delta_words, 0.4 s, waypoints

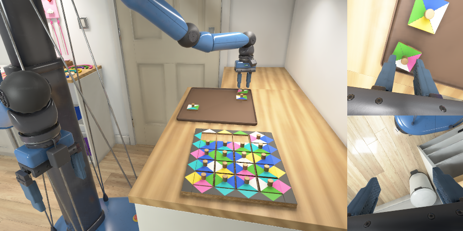R -266 346 373, 0 100 0, 49 0 87, 94. L 339 382 1102, 0 100 0, -100 0 9, 33. Base. Camera 430, -2 44 90, 100 5 0

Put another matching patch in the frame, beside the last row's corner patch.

R right 0 L down 21 tipaway 0 B500500500
